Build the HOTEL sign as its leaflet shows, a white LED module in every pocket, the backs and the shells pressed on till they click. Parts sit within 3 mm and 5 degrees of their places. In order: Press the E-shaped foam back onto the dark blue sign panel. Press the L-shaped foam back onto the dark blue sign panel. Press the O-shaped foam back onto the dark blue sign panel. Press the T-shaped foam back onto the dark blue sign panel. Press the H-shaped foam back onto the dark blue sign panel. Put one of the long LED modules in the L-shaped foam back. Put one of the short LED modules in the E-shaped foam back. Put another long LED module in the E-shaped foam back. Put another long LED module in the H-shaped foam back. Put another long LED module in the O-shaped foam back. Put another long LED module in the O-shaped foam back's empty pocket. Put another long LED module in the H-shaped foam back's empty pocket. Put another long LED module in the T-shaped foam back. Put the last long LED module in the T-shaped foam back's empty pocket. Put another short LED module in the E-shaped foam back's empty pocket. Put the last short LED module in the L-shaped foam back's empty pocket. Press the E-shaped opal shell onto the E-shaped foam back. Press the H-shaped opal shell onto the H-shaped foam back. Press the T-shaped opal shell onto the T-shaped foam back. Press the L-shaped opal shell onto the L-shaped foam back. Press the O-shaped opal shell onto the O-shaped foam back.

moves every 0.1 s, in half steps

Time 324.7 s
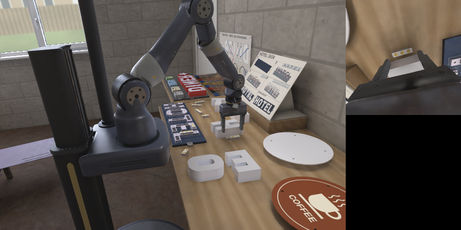C522 R554622492500600501401500486077e514493472

R503516496
hold
R497500499500498500500
hold
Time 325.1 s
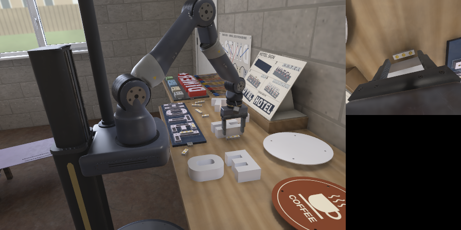C522 R554624492500600500401500486077e515494472

R499500498
hold
hold
R497510499
R497524499
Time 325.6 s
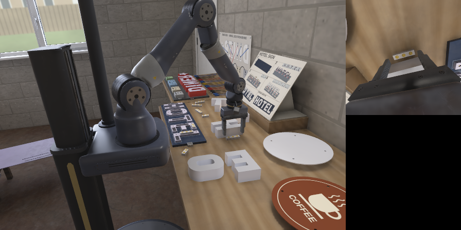C522 R554625492500600500401500485077e516495473

R497528499
R497522499
R496514497
R499504498
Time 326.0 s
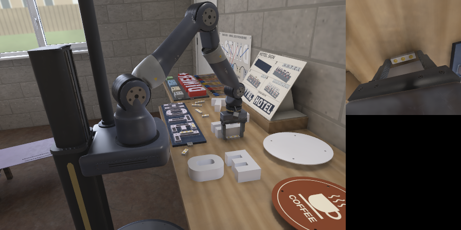C522 R554630492500600500401500485077e518498474

hold
hold
R499498498500500500480
hold
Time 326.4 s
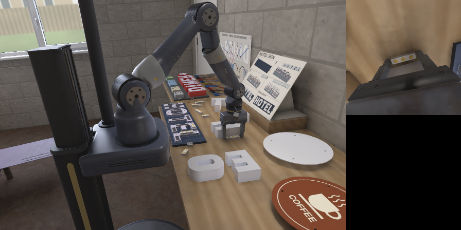C522 R554630492500600500401500485077e518499474

hold
hold
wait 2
R497496499
R496484497
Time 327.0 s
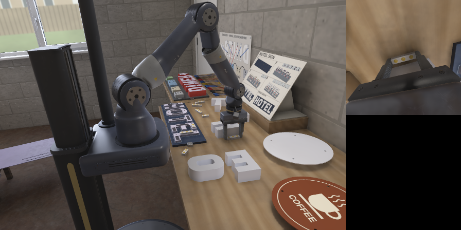C522 R554630492500600500401500485065e518498474

R494468497
R477446499
R457432500
R435436510
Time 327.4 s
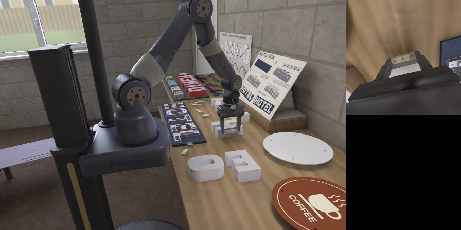C522 R551622492500600500401500485065e511490472

R416448522
R410468536500502500500
R411484549
R415500558
